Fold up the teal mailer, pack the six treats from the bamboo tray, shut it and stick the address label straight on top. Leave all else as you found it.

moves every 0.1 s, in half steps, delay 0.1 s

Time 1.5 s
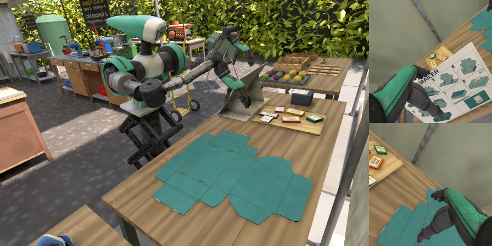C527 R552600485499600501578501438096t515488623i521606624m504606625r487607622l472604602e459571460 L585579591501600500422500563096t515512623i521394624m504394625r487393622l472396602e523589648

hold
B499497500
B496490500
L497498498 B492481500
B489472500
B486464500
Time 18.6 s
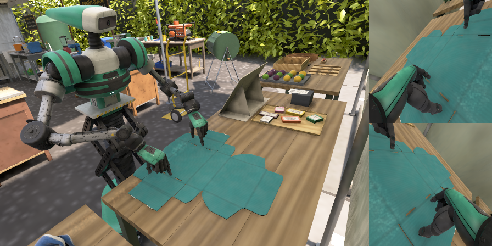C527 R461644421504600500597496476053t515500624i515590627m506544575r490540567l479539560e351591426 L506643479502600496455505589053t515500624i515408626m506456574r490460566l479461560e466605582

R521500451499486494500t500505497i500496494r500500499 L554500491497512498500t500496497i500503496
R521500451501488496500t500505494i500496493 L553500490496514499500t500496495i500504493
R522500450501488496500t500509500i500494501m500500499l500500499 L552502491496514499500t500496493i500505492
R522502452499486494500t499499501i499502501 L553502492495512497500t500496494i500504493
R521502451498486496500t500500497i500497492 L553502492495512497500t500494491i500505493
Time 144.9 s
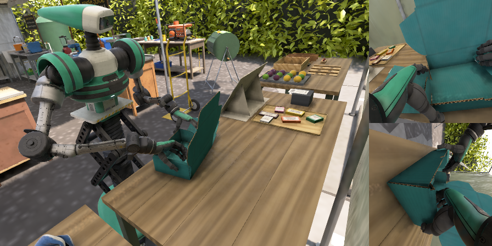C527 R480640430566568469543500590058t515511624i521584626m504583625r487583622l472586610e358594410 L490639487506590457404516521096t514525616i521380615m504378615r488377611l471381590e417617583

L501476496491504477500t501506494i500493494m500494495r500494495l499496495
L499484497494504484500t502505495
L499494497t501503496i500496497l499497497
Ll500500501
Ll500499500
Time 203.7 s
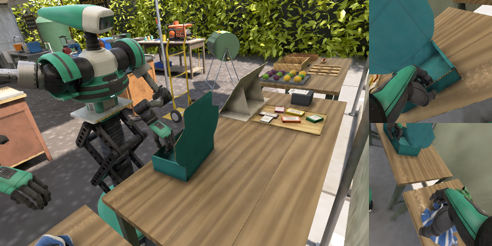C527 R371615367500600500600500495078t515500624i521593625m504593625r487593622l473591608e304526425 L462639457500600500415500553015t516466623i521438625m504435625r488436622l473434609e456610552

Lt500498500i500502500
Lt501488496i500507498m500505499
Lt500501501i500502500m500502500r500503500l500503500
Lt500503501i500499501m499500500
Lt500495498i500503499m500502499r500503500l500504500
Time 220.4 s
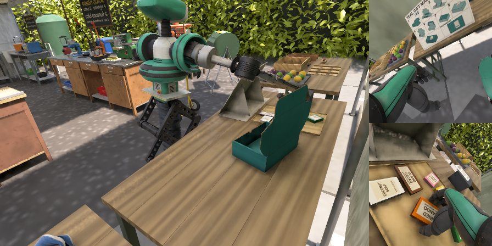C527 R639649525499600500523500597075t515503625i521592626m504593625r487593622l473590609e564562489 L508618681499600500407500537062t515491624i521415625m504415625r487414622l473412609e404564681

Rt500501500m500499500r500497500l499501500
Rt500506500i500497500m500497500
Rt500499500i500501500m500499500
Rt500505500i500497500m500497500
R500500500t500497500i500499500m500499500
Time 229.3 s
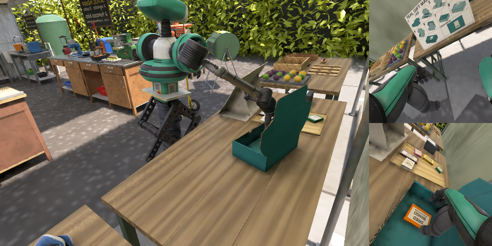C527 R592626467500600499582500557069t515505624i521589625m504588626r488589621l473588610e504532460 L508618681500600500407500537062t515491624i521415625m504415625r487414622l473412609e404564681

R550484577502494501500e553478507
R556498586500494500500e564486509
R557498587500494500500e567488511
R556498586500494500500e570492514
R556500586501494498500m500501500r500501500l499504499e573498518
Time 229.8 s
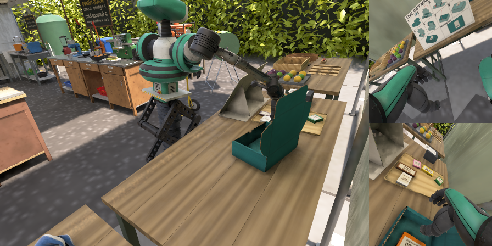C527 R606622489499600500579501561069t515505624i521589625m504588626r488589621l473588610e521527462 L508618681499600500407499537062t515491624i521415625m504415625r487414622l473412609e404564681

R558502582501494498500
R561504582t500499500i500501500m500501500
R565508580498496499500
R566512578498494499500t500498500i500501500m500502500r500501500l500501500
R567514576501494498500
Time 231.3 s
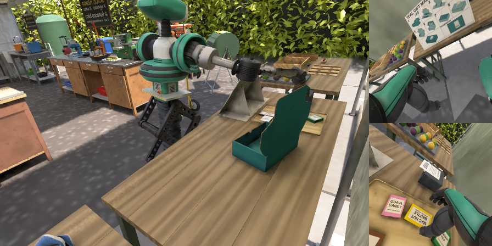C527 R657632547499600500571501571077t515501624i521592625m504593626r487593621l472595607e567565494 L508618681499600500407499537062t515491624i521415625m504415625r487414622l473412609e404564681

hold
hold
hold
hold
R503500499
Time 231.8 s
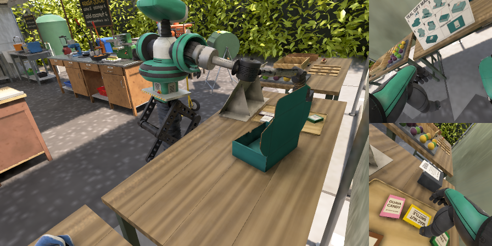C527 R656632546500600500570500571077t515501624i521592625m504593626r487593621l472595607e567564494 L508618681499600500407500537062t515491624i521415625m504415625r487414622l473412609e404564681

hold
hold
hold
R498524499500502500500
R497548498
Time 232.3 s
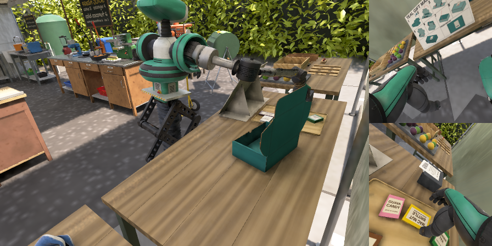C527 R657634546500600500571500571077t514501624i521592625m504593626r487593621l472595607e567565494 L508618681500600500407500537062t515491624i521415625m504415625r487414622l473412609e404564681

R497558498500504500500
R499554497
R498548499
R498538499
R500520500
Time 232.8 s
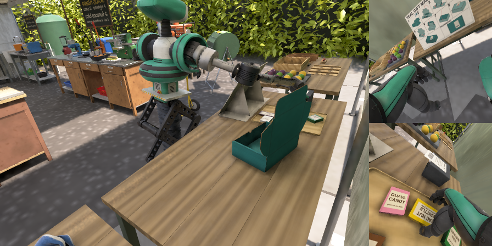C527 R656648546500600500572500569077t515501624i521592625m504593626r487593621l472595607e567571498 L508618681499600500407500537062t515491624i521415625m504415625r487414622l473412609e404564681

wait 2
Rt500502500i500498500m500498500r500498500
Rt501504500m500499499l500498501
Rt500501500m500498500r500498500l500501500
Rm500499500l500498501
Rt500502500i500497500m500497500r500497500l500498501
Rt500504500i500498500m500499500l500497501
Rt500509500i499496500m500498500
Rt500501500i500499500m500499500
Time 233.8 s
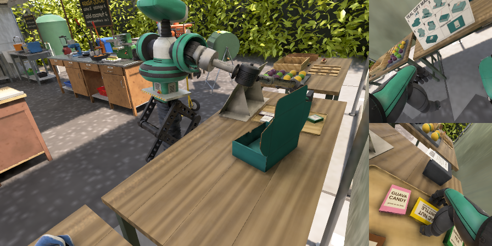C527 R656649546500600500572500569068t515506624i521589625m504590625r488589621l473591609e567572498 L508618681499600500407500537062t515491624i521415625m504415625r487414622l473412609e404564681

Rt500505500i500496500m500497500r500497500l500497501
Rt501509500i500493500m500495500
Rr500495500l500495500
Rt501512499i500493500m500494500
Rt500511498i500492499m500495499r500493500l500493500
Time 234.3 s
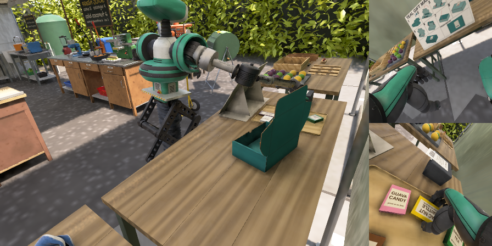C527 R656649546500600500572500569054t516515625i521583625m504584625r488585621l473585609e567572498 L508618681499600500407500537062t515491624i521415625m504415625r487414622l473412609e404564681

Rt500512498i500490499m500494499r500493500l500494500
Rt500512498r500498500l500494500
Rt500514498r500499500
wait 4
R499498502
hold
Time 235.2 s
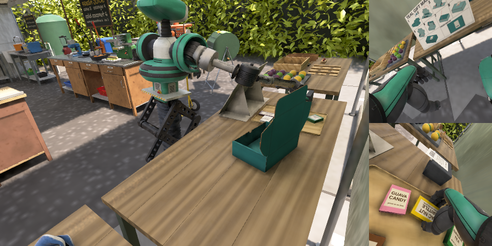C527 R656649546500600500572500569052t516515624i521581625m504581625r487582622l473578609e567572498 L508618681499600500407500537062t515491624i521415625m504415625r487414622l473412609e404564681

hold
hold
R498470499
R498442496e498464474
R488426485500502500500
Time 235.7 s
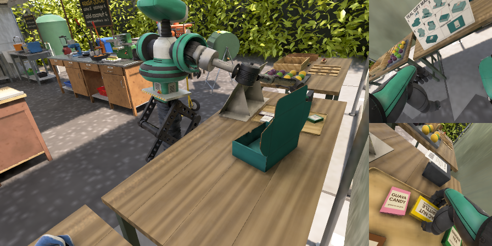C527 R656645546500600500572500569052t516515624i521581625m504582625r487582622l473578609e567571497 L508618681499600500407499537062t515491624i521415625m504415625r487414622l473412609e404564681

R475428473
R455446453500502500500
R439466437500504500500
R431476427
R428478425501504503500
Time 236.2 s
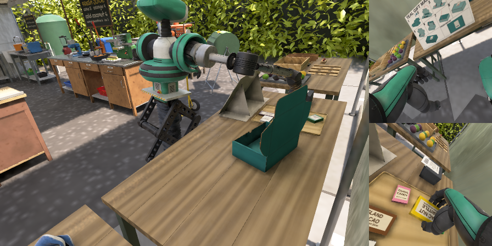C527 R643630532501600499574500567052t516515624i521581625m504582625r487582622l473578609e557550479 L508618681499600500407500537062t515491624i521415625m504415625r487414622l473412609e404564681

R428480425
R429480426501504503500
R429480426502504501500
R430480424502504501500
R432484423501504503500
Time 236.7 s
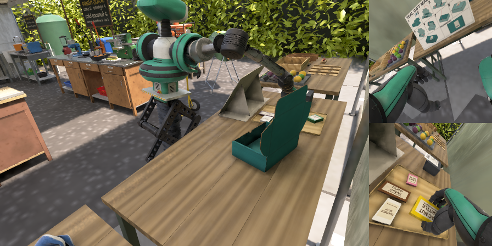C527 R626625514501600500576500565052t516515624i521581625m504582625r487582622l473578609e545532471 L508618681499600500407500537062t515491624i521415625m504415625r487414622l473412609e404564681

R431488420501504503500t499514498
R431492420
R433496421500504500500
R434498419
R435500418499502502500
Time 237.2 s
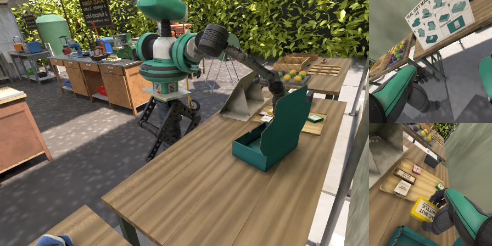C527 R607622493501600500579500562052t515515624i521581625m504582625r487582622l473578609e524526463 L508618681499600500407500537062t515491624i521415625m504415625r487414622l473412609e404564681

R435500420501504503500
R435500420
R437500419500502500500
R435502418500504500500
R434502419e442510504
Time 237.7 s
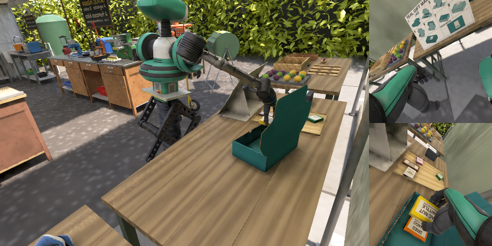C527 R589622471501600500580500560052t515515624i521581625m504582625r487582622l473578609e502529460 L508618681499600500407500537062t515491624i521415625m504415625r487414622l473412609e404564681

R435500420501504503500e452504506
R437500421e474480509
R442498425499502502500e499458512
R463498451e507466507
R490498483500502500500e505488503
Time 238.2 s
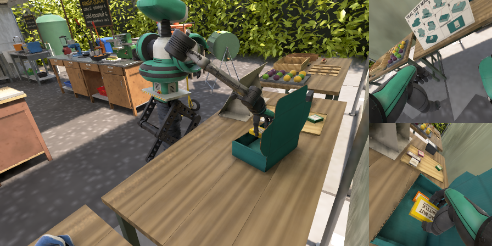C527 R572622450500600500582500557052t515515624i521581625m504582625r487582622l473578609e492526463 L508618681500600500407500537062t515491624i521415625m504415625r487414622l473412609e404564681

R501500498
hold
hold
hold
R497530501e498528492
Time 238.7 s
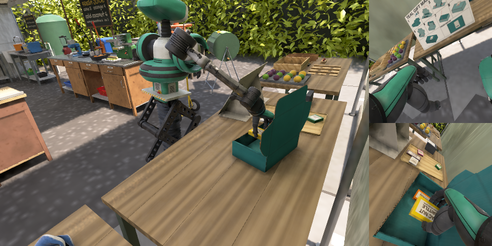C527 R572622450500600500582500557052t515515624i521581625m504582625r487582622l473578609e493526463 L508618681499600500407500537062t515491624i521415625m504415625r487414622l473412609e404564681

R497562501e500552486
R500574500
R498574499t501514498m500496500
R497570501
R499562502
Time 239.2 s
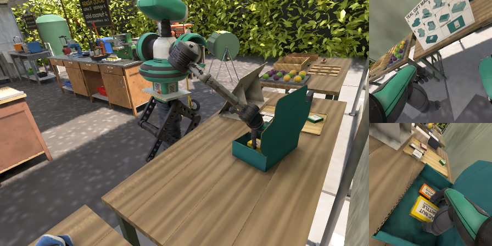C527 R571639449500600500582500557052t515515624i521581625m504582625r487582622l473578609e494537460 L508618681499600500407500537062t515491624i521415625m504415625r487414622l473412609e404564681

R499546502
R500530500e498530499
R498514499
hold
hold
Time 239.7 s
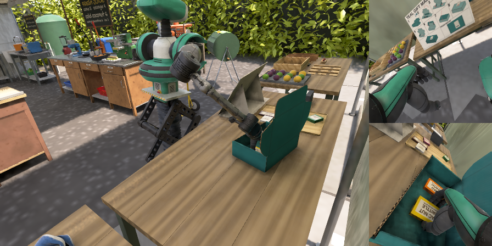C527 R571648449500600500582500557052t515515624i521581625m504582625r487582622l473578609e495547459 L508618681499600500407500537062t515491624i521415625m504415625r487414622l473412609e404564681

hold
R500502500t500510499i499494500m500497500
Rt500503500i500498500m500499500r500499500
Rt500499500i500501500m500501500r500501500l500501500
Rt500499500m500501500r500502500l500502500
Rt500498500i500502500m500502500r500502500l500503500
Rt500499500l500502500
Rt500498500i500502500m500503500r500502500l500503500
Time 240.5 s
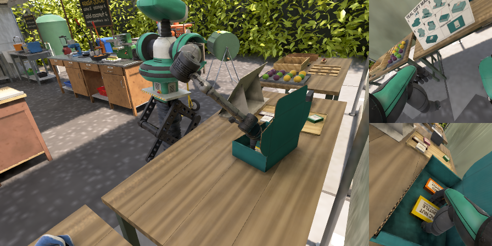C527 R571649449500600500582500557057t515512624i521584625m504584626r487584622l473581609e495547459 L508618681499600500407500537062t515491624i521415625m504415625r487414622l473412609e404564681

R500498500t500496500i500502500m500502500l500505500
Rm500501500
hold
Rt500497500i500502500m500501500r500502500l500505500
Rt500497500i500503500m500502500r500503500l500505500
Rt500497500
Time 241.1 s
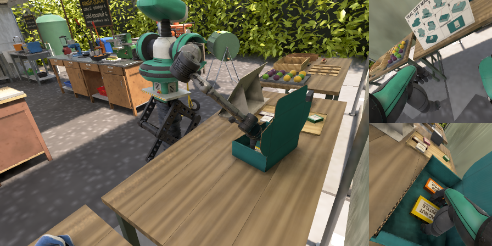C527 R571649449500600500582500557066t515507624i521587625m504587626r487588622l473590609e495547459 L508618681499600500407500537062t515491624i521415625m504415625r487414622l473412609e404564681

hold
R500494500
R500474500
R500448500
R500420500
R502406504
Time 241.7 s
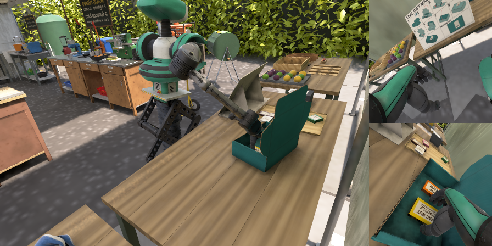C527 R571643449500600500582500557068t515506624i521588625m504588626r487589622l473590609e493543459 L508618681499600500407499537062t515491624i521415625m504415625r487414622l473412609e404564681

R514410519498500499500e495430514
R529424536497502498500e514424514
R546456557495502497500e520450509
R559486574493504496500e526480501
R565500580493504496500e540488498
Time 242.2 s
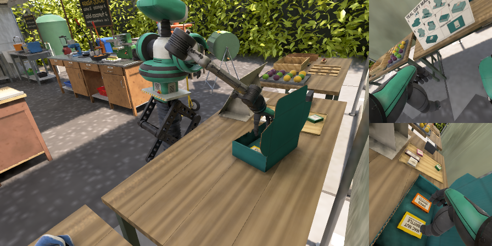C527 R577622457501600497583501556068t515506624i521588625m504588625r487589622l473590609e493525463 L508618681500600500407500537062t515491624i521415625m504415625r487414622l473412609e404564681

R565498582492504494500e557476502
R565498582492504494500e569470508
R565498582492502494500e585462517
R565498582493502493500
R563498581493504493500
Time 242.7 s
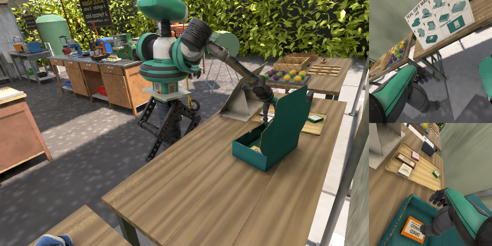C527 R597622481506599488585501553068t515506624i521588625m504588625r487589622l473590609e516516466 L508618681499600500407500537062t515491624i521415625m504415625r487414622l473412609e404564681

R561498577492504494500
R559500574492502494500t500499500m500501500r500501500l500501500
R564504570493502496500i500501500m500502500
R573506566495504497500m500501500
R582510560497504498500t500498500i500503500m500503500r500502500l500503499e592498589
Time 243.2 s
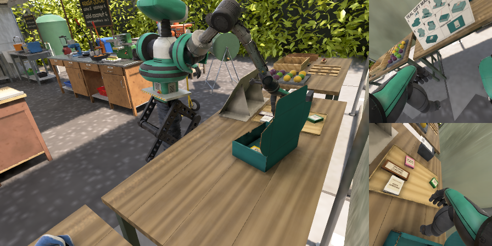C527 R615623501509598482587501549069t515505624i521589625m504589625r487589622l473590609e547505486 L508618681499600500407499537062t515491624i521415625m504415625r487414622l473412609e404564681

R589512550498504496500t500499500i500501500m500501500r500501500l499502499e583512585
R594514544t500496500i500504500m500504500r500504500l499504498e568526570
R597514539498502499500t500499500i500501500m500501500r500501500l500501500
R597514534498504499500t500495500i500505500m500505500r500505500l500504498
R597514532499504497500t500498500i500501500m500501500r500501500l500501500
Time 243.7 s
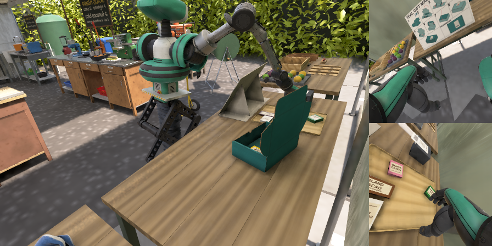C527 R637627512509598480588501547075t515502624i521592625m504592626r487592622l472594607e563511502 L508618681499600500407500537062t515491624i521415625m504415625r487414622l473412609e404565681

R599514533499504497500t500494500i500505500m500505500r500506500l500504498
R599514533499504497500t500499500i500501500m500501500r500502500l500501500
R600514534499504497500t500495500i500505500m500506500r500506500l500504498e535588519
R599514533499504497500e530598523 Le500498500
R568508517499504497500e519572522
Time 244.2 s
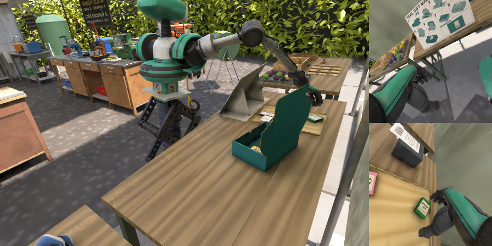C527 R666632522509598480591501542088t515495624i521599626m504598626r487599622l473598606e576536511 L508618681500600500407500537062t515491624i521415625m504415625r487414622l473412609e404564681

R528502505e507530512
Re503506502
hold
hold
L500498500
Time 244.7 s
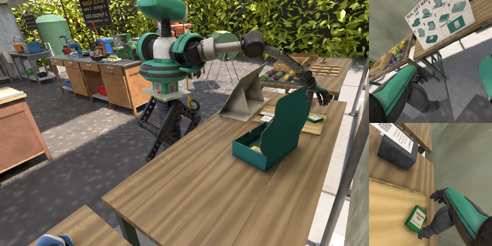C527 R673632523509597479591500541092t515494624i521600625m504600626r487601622l472600605e577540512 L508618681500600500407500537062t515491624i521415625m504415625r487414622l473412609e404564681

R500498500e500498500 Le499504502
Re501498498 L500498500e498508503
R500496500e499500497 Le498512506
R501494498e499500494 Le498512506
Re497504493 Le498512506
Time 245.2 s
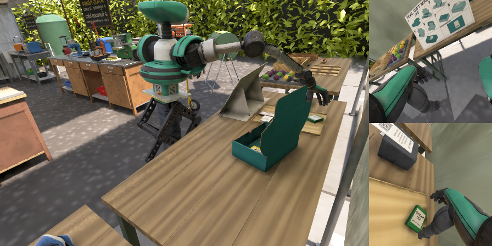C527 R673632524510597479591500541092t515494624i521600625m504600626r487601622l472600605e577540512 L508618681499600500407500537062t515491624i521415625m504415625r487414622l473412609e404566682

Re497504493 Le498512506
Re496506495 Le498512506
Re495506497 Le498510506
R500498500e497508498 Le499510504
Re497508498 L500500500e501508503
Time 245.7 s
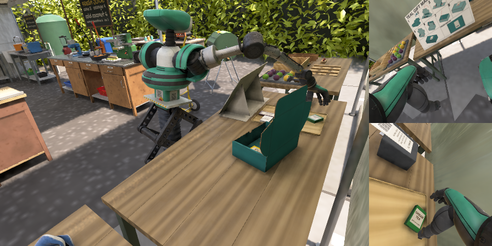C527 R673632524510597480591500541092t515494624i521600625m504600626r487601622l472600605e576541510 L508618681500600500407500537062t515491624i521415625m504415625r487414622l473412609e404569684

R501498498 L500500500
hold
hold
hold
hold
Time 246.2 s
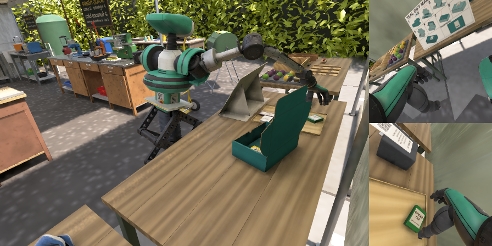C527 R673632523510597480591500541092t515494624i521600625m504600626r487601622l472600605e575542510 L508617681500600500407500537062t515491624i521415625m504415625r487414622l473412609e404570684

hold
hold
R497524501500502500500t500502500r500498500l499500500
R494548501500504500500t500506501i500497501m500499500r500497500l500499501
R497558501500506500500t500501500i499500500m500501500
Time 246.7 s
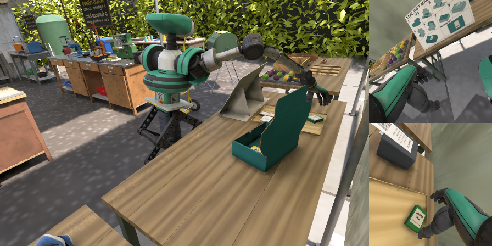C527 R672634523509597479591500541091t515494624i521600625m504600626r487601622l472599605e576543511 L508618681500600500407500537062t515491624i521415625m504415625r487414622l473412609e404570684

R499554502500506500500t500504501i500497500m500499500
R499546502t500499500i500500499m500498500
R497534501t500502500i500501500m500499500
R498520499t500507501i500498501m500498500
R500506500500500500500t500499500i500498500m500500499
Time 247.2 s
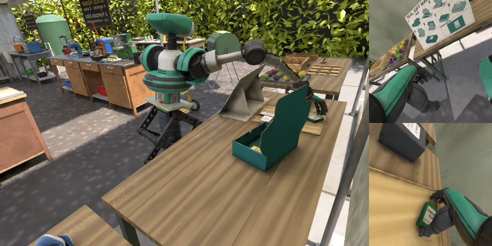C527 R672648524508597479593500537086t515499625i521599626m504599626r487598622l472598605e579550515 L508618681500600500407500537062t515491624i521415625m504415625r487414622l473412609e404570684

Rt500503500i500495500m500498500
Rt500504500i500496500m500498500r500497500l500498501
Rt500510501i500494501m500496501
Rt500495499i500502500m501500500l500499501
Rt500498500i500501500m500499500l500499500
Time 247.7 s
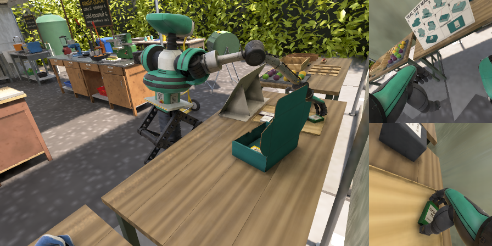C527 R672648524508597479593500537072t515506626i521591626m504595626r487596622l473597606e579550515 L508618681500600500407500537062t515491624i521415625m504415625r487414622l473412609e404570684

Rt500493499i500503499m500498500r500498500
Rt500500499i500499499m500496500r500497500l500499501
Rt500500499
Rt500499500i500501500m500500499l499501500
Rt500504500i500497500m500498499r500497500l499498501
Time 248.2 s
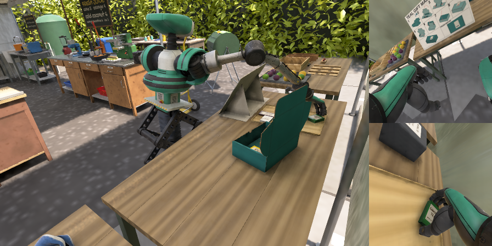C527 R672648524508597479593500537077t515501625i521593625m504592625r487593622l473594607e579550515 L508618681500600500407500537062t515491624i521415625m504415625r487414622l473412609e404570684

Rt500501500i500497500m500498500r500498500
Rt500502500i500497500m500497501r500498500l500498501
Rt500501500
Rt500507500i500496500m500497500
Rt500499500i501500500m500500499
Rt500503500i500497500m500498500r500494500l500497501
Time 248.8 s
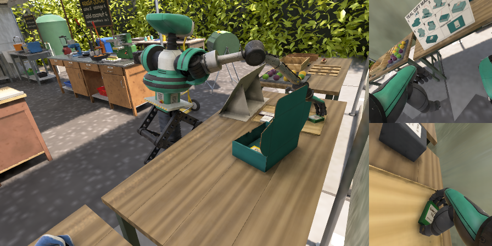C527 R672648524508597479593500537070t515505625i521589625m504589626r487590622l472592608e579550515 L508618681500600500407500537062t515491624i521415625m504415625r487414622l473412609e404570684

Rt500508500i500495500m500497500l500494501
Rt501514500i499492500m500495500r500495500
hold
Rt500513499i500491500m500495499r500497500l500498500
Rr500498500
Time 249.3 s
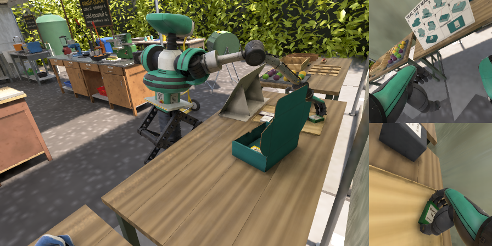C527 R672648524508597479593500537066t515507625i521587625m504587625r487584622l473585609e579550515 L508618681500600500407500537062t515491624i521415625m504415625r487414622l473412609e404570684

hold
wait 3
Re499506490
Re498510482
Re494510477
Re493512474
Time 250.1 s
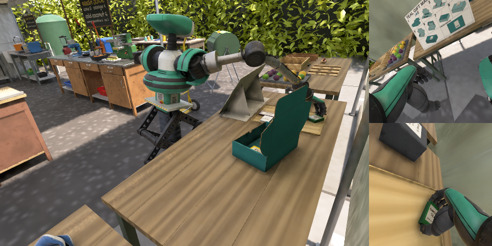C527 R672648524508597479593500537065t515507624i521587625m504587625r487584622l473584610e579552511 L508618681500600500407500537062t515491624i521415625m504415625r487414622l473412609e404570684

Re497516476
Re495518475
Re493522471 Le500498500
Re490524472
R500498500e491524474
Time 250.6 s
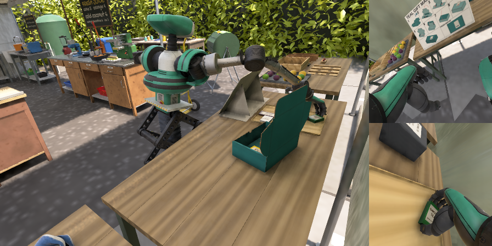C527 R672649524508597479593501537065t515507624i521587625m504587625r487584622l473584610e577556506 L508618681499600500407500537062t515491624i521415625m504415625r487414622l473412609e404570684

R500482500
R500452500
R489432495
R473426487
R453442480500498500500e447526418
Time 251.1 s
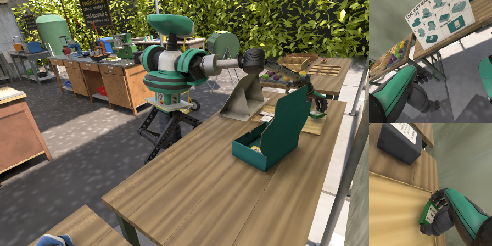C527 R671640523508597479593500537065t515507624i521587625m504587625r487584622l473584610e573556498 L508618681499600500407500537062t515491624i521415625m504415625r487414622l473412609e404570684

R438468478500496500500e433588406
R431484480502494501500e424640423
R422486476501494503500e416652449
R410484468499496502500e414624466
R404482464497496501500e411592474
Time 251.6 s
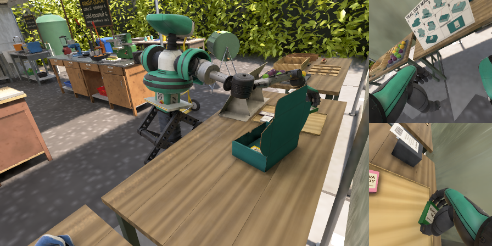C527 R655630518509598481591499541065t515507624i521587625m504587625r487584622l473584610e554582478 L508618681499600500407500537062t515491624i521415625m504415625r487414622l473412609e404570684

R402480463499494502500e414564478
R400482462498494503500
R403484461498494503500
R406486456501494503500
R411488450501494503500
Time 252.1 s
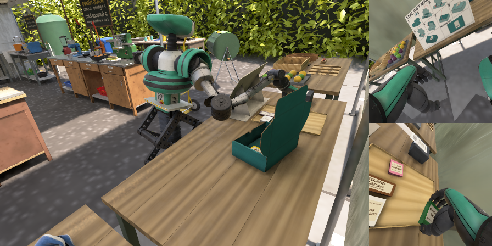C527 R629625509511597480589499545065t515507624i521587625m504587625r487584622l473584610e529601473 L508618681500600500407500537062t515491624i521415625m504415625r487414622l473412609e404570684

R416492439498494503500e413516497
R424496430498492503500e416508499
R432500423501492503500
R436502416501492503500
R440502414501492503500
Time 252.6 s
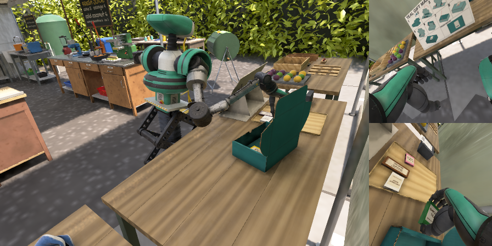C527 R607623492512597481586499550065t515507624i521587625m504587625r487584622l473584610e506607474 L508618681500600500407500537062t515491624i521415625m504415625r487414622l473412609e404570684

R440502414499492502500
R442504415499492502500
R444504419501494503500
R464500447499496502500
R486500481
